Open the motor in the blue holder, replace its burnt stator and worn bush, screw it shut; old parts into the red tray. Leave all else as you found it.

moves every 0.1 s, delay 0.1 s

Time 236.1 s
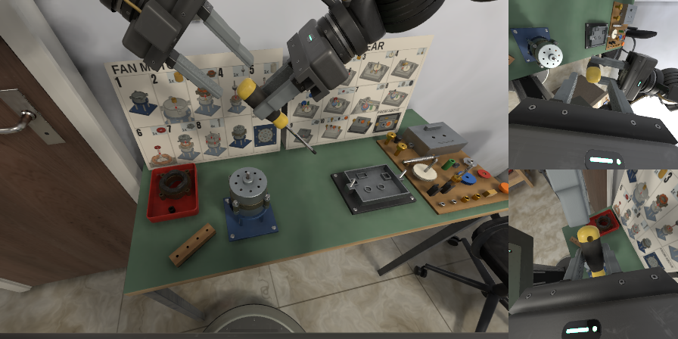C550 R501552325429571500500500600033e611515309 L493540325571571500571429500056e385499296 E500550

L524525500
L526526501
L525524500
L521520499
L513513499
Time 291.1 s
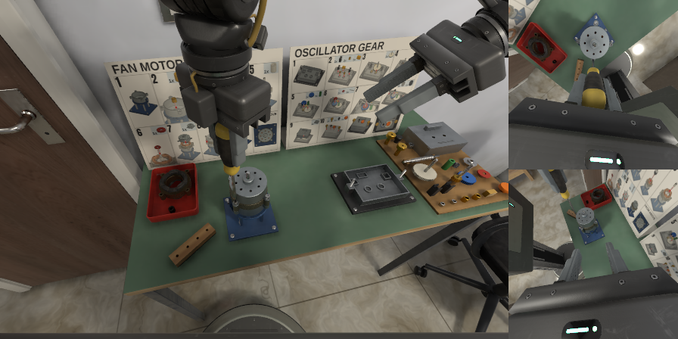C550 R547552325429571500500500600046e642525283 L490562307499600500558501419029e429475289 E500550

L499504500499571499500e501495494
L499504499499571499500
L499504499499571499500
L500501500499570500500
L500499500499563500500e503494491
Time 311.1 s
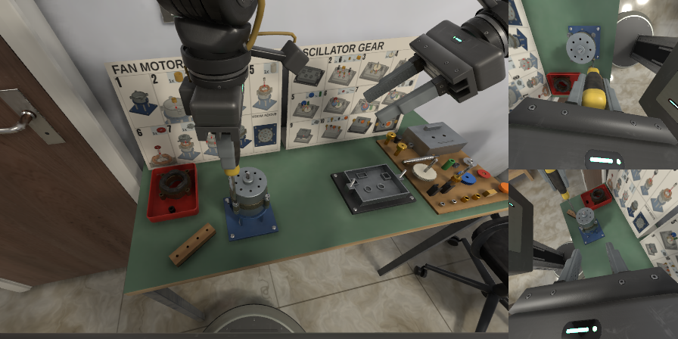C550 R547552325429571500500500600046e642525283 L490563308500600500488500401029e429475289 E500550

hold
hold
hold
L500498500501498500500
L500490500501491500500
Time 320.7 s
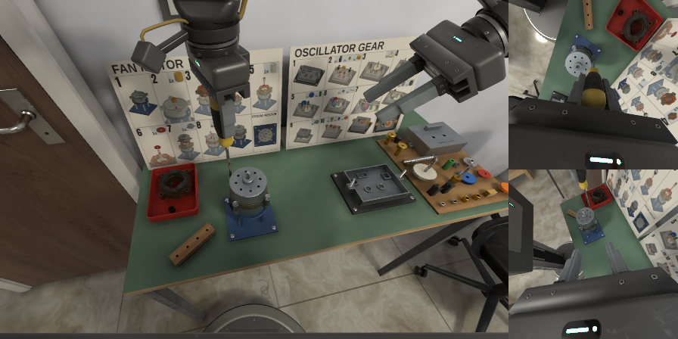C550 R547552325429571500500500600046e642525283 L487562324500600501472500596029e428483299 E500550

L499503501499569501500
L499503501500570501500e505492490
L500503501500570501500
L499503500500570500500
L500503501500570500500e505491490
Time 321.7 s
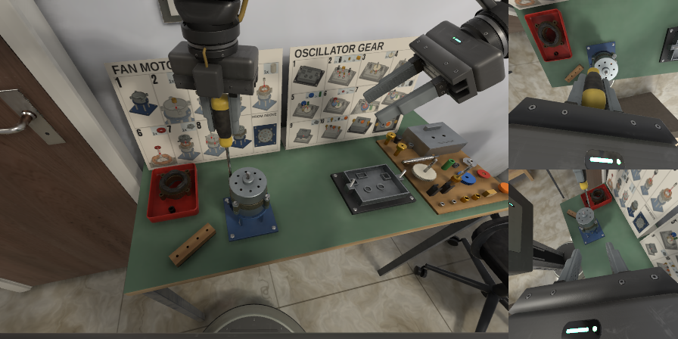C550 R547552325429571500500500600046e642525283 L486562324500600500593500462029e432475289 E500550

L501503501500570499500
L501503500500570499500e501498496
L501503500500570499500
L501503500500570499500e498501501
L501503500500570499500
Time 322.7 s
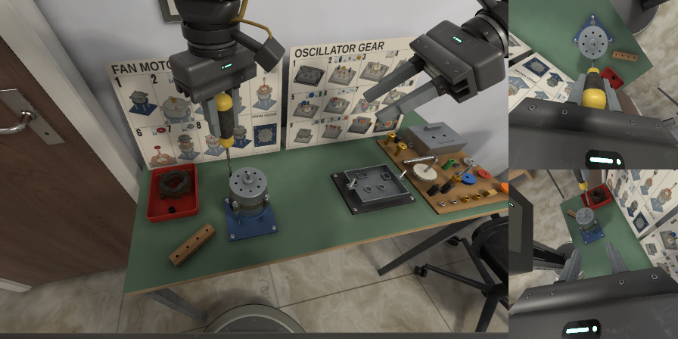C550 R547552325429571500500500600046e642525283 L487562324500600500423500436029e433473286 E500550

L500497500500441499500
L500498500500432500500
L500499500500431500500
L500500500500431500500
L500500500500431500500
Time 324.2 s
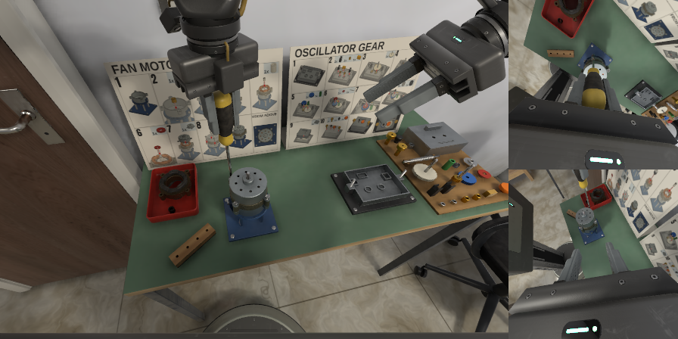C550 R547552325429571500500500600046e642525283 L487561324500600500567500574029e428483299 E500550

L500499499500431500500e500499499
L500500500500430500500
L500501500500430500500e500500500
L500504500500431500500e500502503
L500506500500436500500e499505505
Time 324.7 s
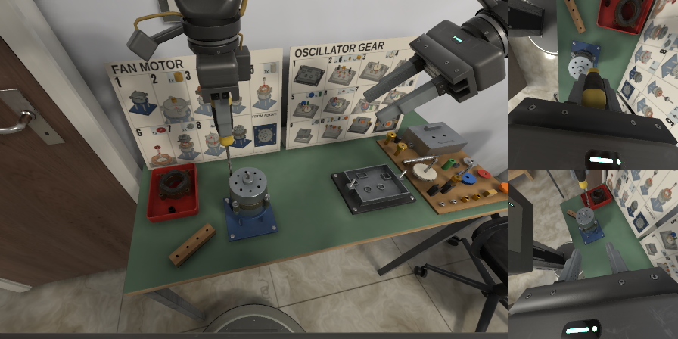C550 R547552325429571500500500600046e642525283 L487562324500600500462500592029e428483299 E500550

L500506499500456500500e498507507
hold
hold
L500503501499500499500
hold
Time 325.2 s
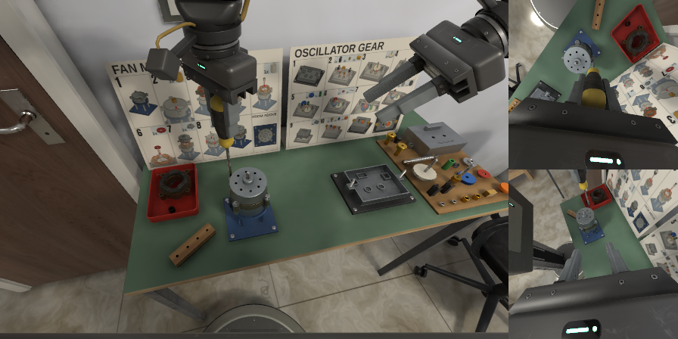C550 R547552325429571500500500600046e642525283 L487562324499600500429499571029e428484301 E500550

hold
L500503499500525499500
L499503499500550499500
L499503499499568500500e500493492
L499503500499570500500
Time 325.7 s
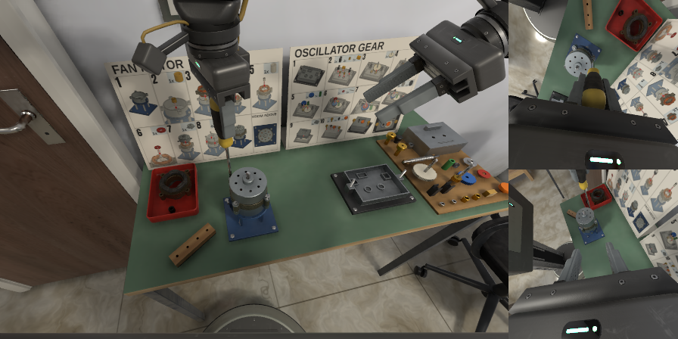C550 R547552325429571500500500600046e642525283 L486562324500600500471500596029e428483299 E500550

L500504500499571500500
L500504500500571500500e504491491
L500503500500571500500e505490489
L500503500500571500500
L500503501500571500500
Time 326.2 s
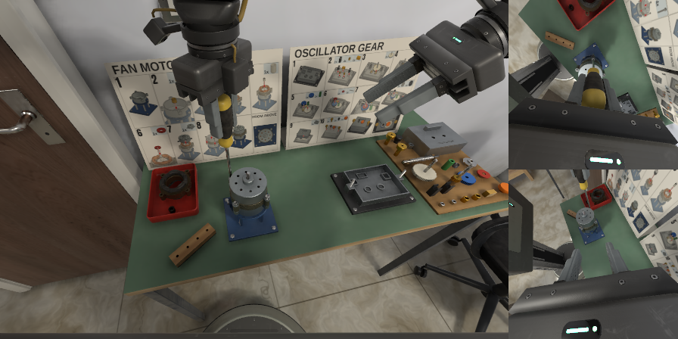C550 R547552325429571500500500600046e642525283 L486562324500600500574500568029e429479294 E500550

L500503501500571500500e506492490
L500503501500570500500
L500503500501571500500
L500503500501571500500
L501503501500570500500e506493489
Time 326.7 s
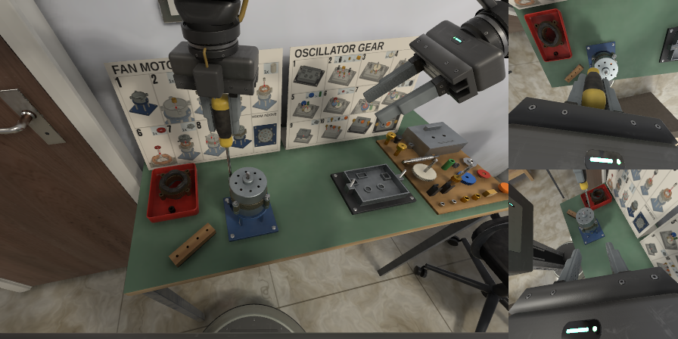C550 R547552325429571500500500600046e642525283 L486562324500600500593500462029e432475290 E500550

L501503501500571500500
L501503501500570499500e503497495
L501503500500571499500
L501503500500571499500e497501503
L500503500500571499500
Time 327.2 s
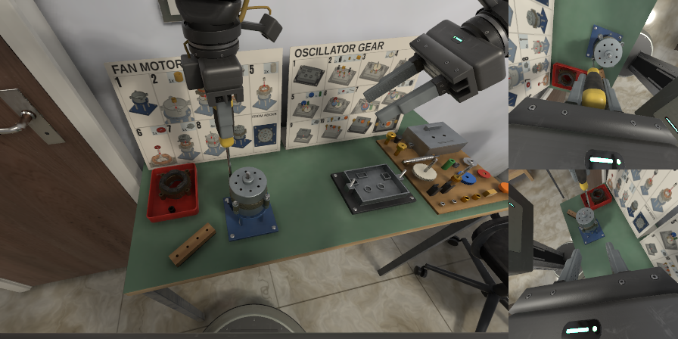C550 R547552325429571500500500600046e642525283 L487562324499600500506500400029e434473286 E500550

L500503500500570499500e497502503
L500501500499571499500
L500498500500563499500e496503503
L501497500500521499500
L501496500500473499500
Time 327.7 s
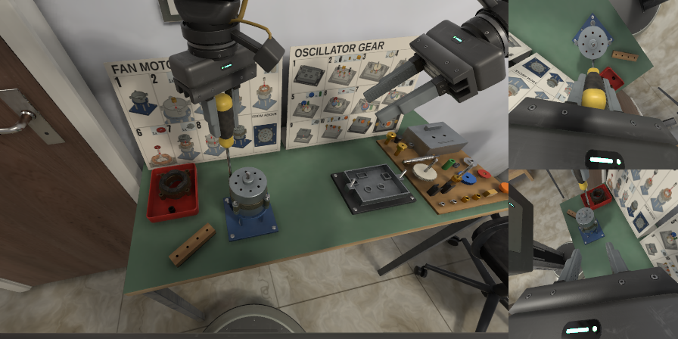C550 R547552325429571500500500600046e642524283 L487562324500600500423500436029e433473287 E500550

L500497501500441499500
L499498500500432500500
L500499500500431500500
L500500500500431500500
L500500500500431500500
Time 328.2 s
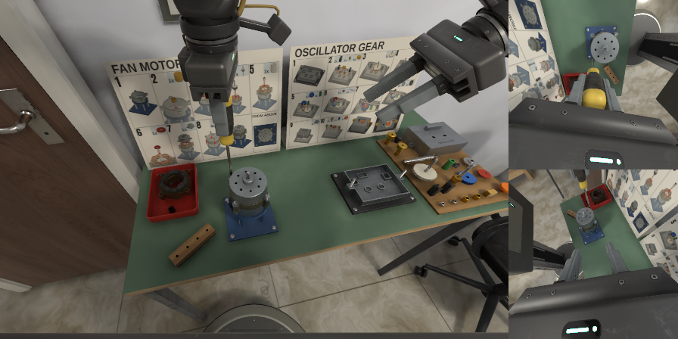C550 R547552325429571500500500600046e642524283 L487561324501600500516500401029e429477292 E500550

L500500500500431500500
L500500500500431500500e498507509
L500500500500431500500
L500500499500431500500e500504505
L500500499500431500500
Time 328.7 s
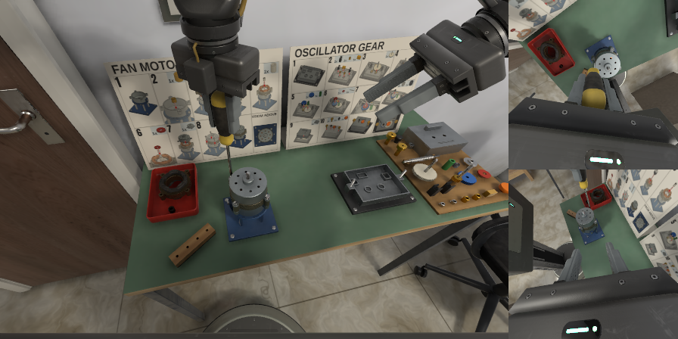C550 R547552325429571500500500600046e642525283 L487561324500600501596500472029e428481297 E500550

L499500499500431500500
L499500500500431500500e499507508
L499500500499431500500e501501501
L500500500499431500500
L500499499500431500500e501500500
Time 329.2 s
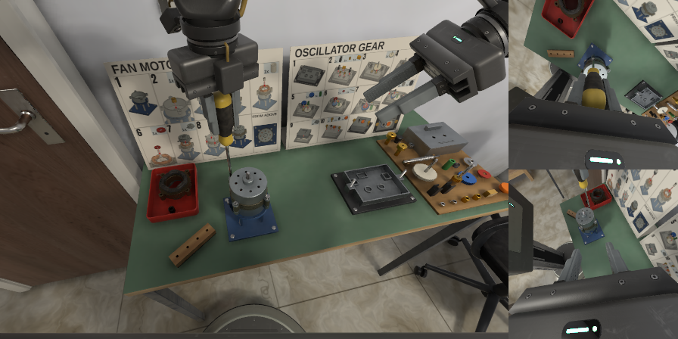C550 R547552325429571500500500600046e642524283 L487561324500600500567500574029e428483299 E500550

L500499499500430500500e500499499
L500499500500430500500e500498499
L500501500500431500500e501499499
L500504500500431500500
L500507500500435500500e498507507
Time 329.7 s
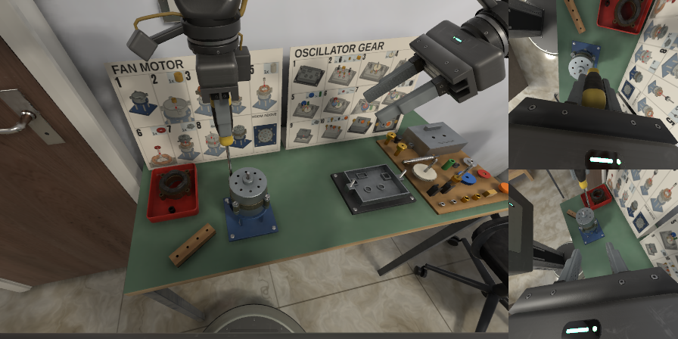C550 R547552325429571500500500600046e642525283 L487562324500600500462500592029e428483299 E500550

L500506500500456500500
L500504500500479499500
hold
hold
hold
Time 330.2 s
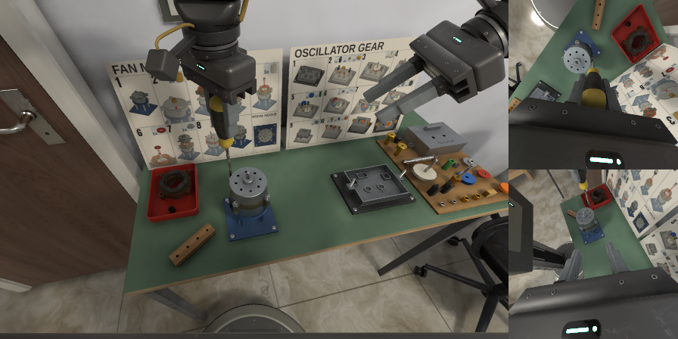C550 R547552325429571500500500600046e642525283 L487562324500600500429500570029e428485301 E500550

L500503500499526500500
L500503500499551500500
L499503499499567500500e501493492
L499504499500570500500
L499503500500570500500
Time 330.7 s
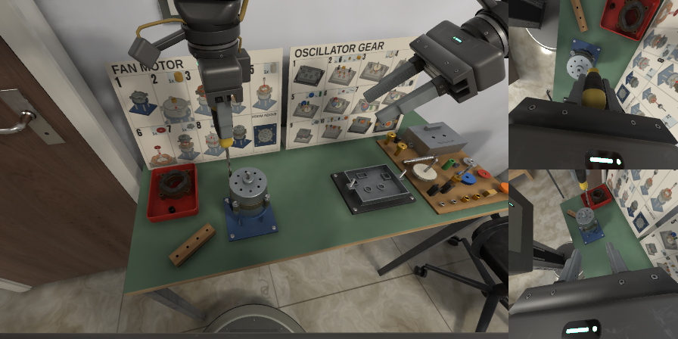C550 R547552325429571500500500600046e642525283 L486562324500600500493500600029e428482298 E500550

L500503500500571500500e504491491
L500503501499570501500
L500503501500571500500
L500503500500570500500e505492490
L500503500500571500500
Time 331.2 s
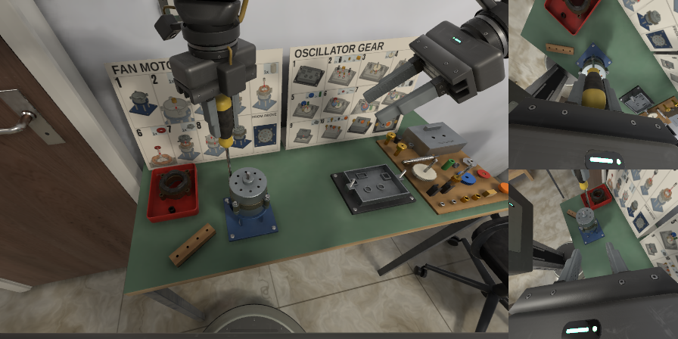C550 R547552325429571500500500600046e642525283 L486563324500600500587500549029e429478294 E500550

L500503500500571500500
L500503501500571500500e506493489
L500503501500571500500
L500503500500571500500
L501503500501570499500e506492490
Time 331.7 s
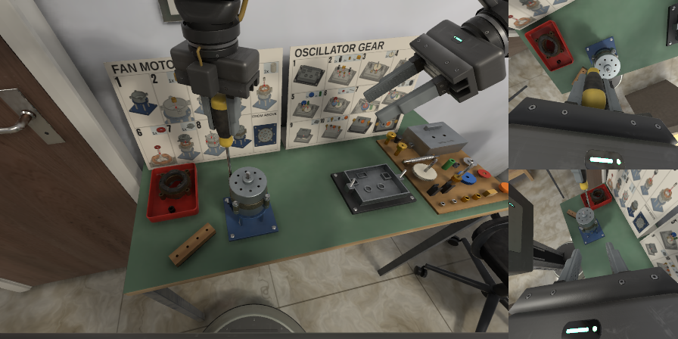C550 R547552325429571500500500600046e642524283 L486562324500600500582500442029e433474289 E500550

L501503500500570499500e503495494
L501503500500571499500
L500503500500571499500e498502502
L500503500500571499500
L500503500500571499500e497503505
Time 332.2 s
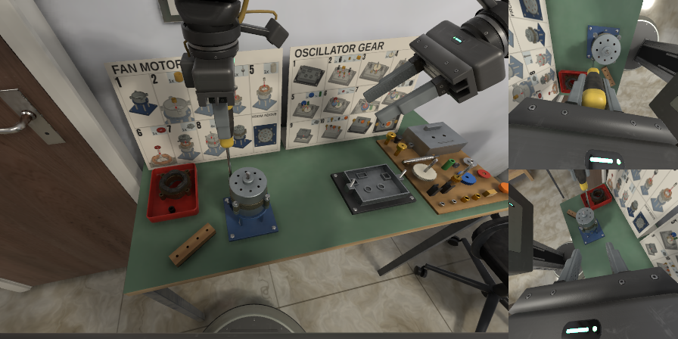C550 R547552325429571500500500600046e642525283 L486562324500600500484500401029e434473286 E500550

L500501500500570499500e498501502
L501498500500562500500e497502504
L501497500499520500500
L501496501500473499500
L500497500500441499500
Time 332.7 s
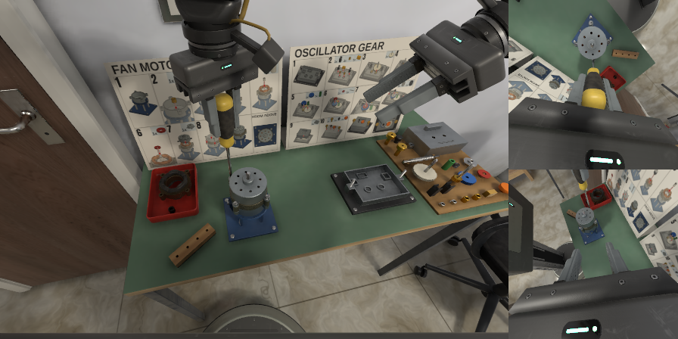C550 R547552325429571500500500600046e642525283 L487562324500600500434500425029e432474288 E500550

L499498500500432500500
L499499500500431500500
L500500501500431500500
L500500500500431500500
L500500500500432500500
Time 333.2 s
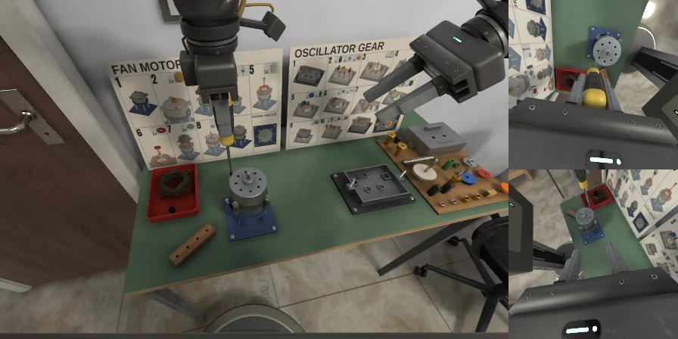C550 R547552325429571500500500600046e642525283 L487562324501600500538500408029e429479294 E500550

L500500499500432501500e499508508
L500500500500431501500e500506506
L500500499500430500500e500504504
L500499500500431500500
L500500500500431500500
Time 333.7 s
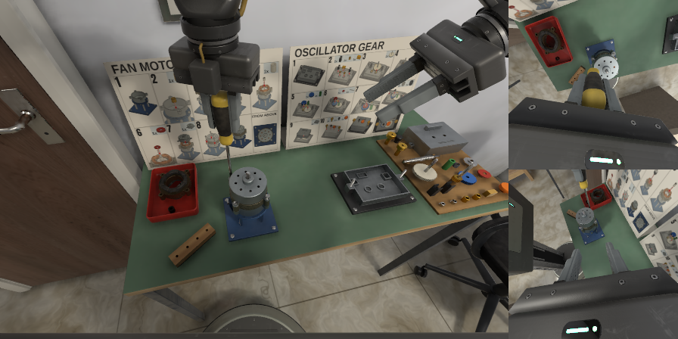C550 R547552325429571500500500600046e642524283 L487561324500600500600500494029e428481297 E500550

L499500500500431500500e499508509
L499500500500431500500e500501501
L500500499500431500500
L500499499500430500500e501497497
L500500499500431500500e501499499
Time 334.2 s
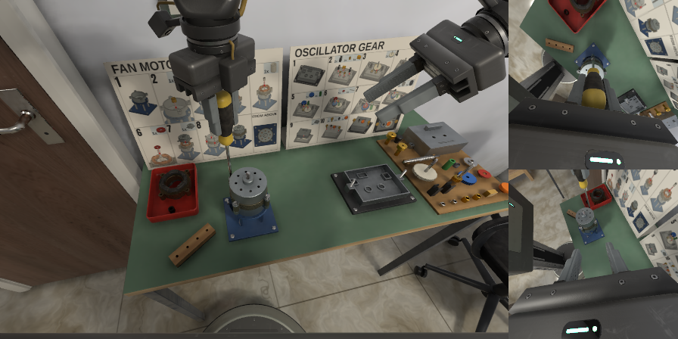C550 R547552325429571500500500600046e642525283 L487561324500600500549500587029e428483300 E500550

L500500500500431500500
L500501500500431500500e500500501
L500504500500431500500
L500506500500435500500e499505505
L500506499500456500500
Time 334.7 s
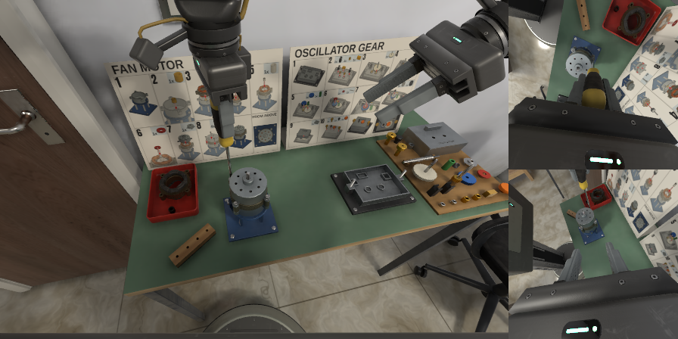C550 R547552325429571500500500600046e642525283 L487562324500600500443499582029e428484301 E500550

L500504500499480499500
hold
hold
L500503500499500500500
hold
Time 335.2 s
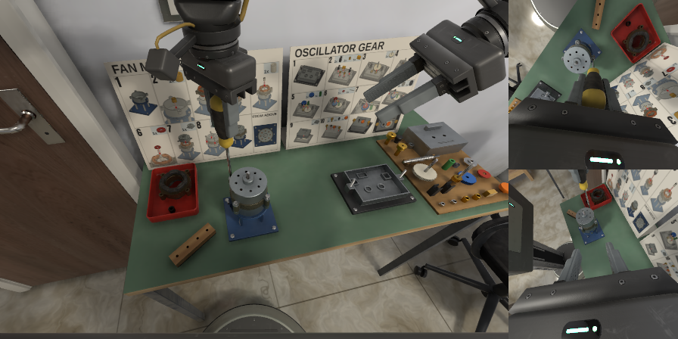C550 R547552325429571500500500600046e642525283 L487562324500600500429500571029e428485301 E500550

hold
L499503499500526500500
L499503499500551499500
L498503499499568500500e500493492
L499504500499569500500
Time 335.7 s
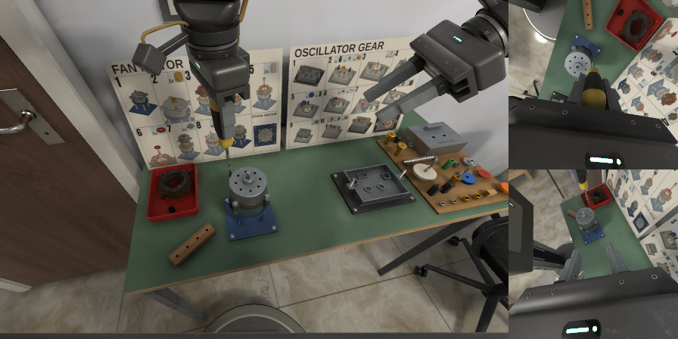C550 R547552325429571500500500600046e642525283 L487562324500600500472500596029e427483300 E500550

L499504500499570501500e504490490
L500504500500571501500e505490490
L500504500500571501500e505491490
L500504500500571500500e505492491
L499504501500571500500e504492491
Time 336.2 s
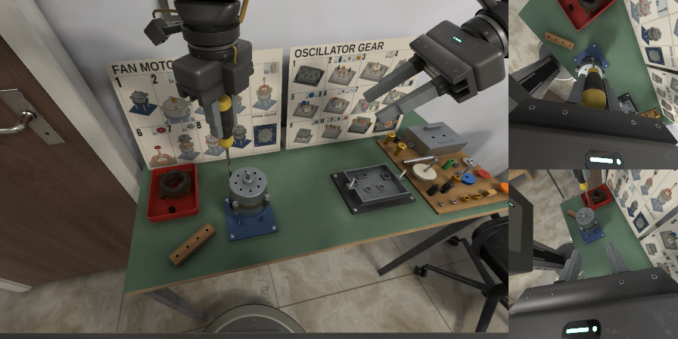C550 R547552325429571500500500600046e642525283 L487563324500600500574500567029e429479295 E500550

L500504501500570500500e505492491
L500504501500571500500e505493490
L500503501501571500500e506493490
L500504501500570500500
L501504501500571500500
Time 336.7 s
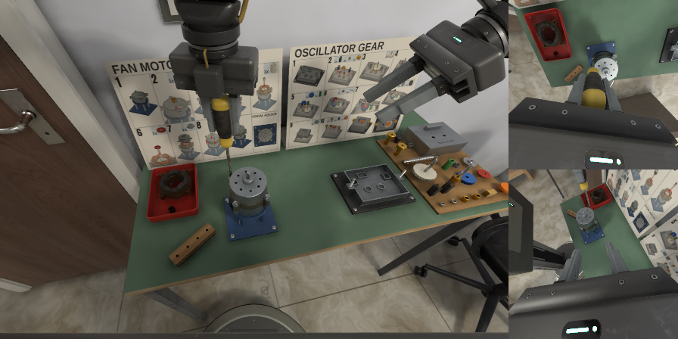C550 R547552325429571500500500600046e642525283 L486563324500600500593500463029e432475290 E500550

L501503501500571499500e506493489
L501503500500571499500e503496493
L500503500500571499500
L500503500500571499500e499499500
L500503500500571499500e497501503
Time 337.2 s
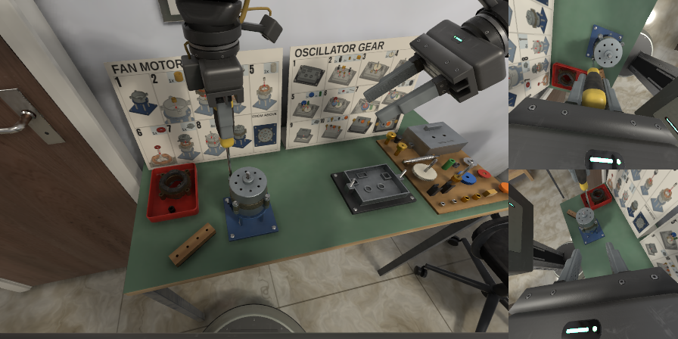C550 R547552325429571500500500600046e642525283 L486563324499600500506500400029e434473286 E500550

L501503500500571499500
L501501500500570499500e497502502
L500498500499562499500
L501497500500521499500
L500496500500474499500
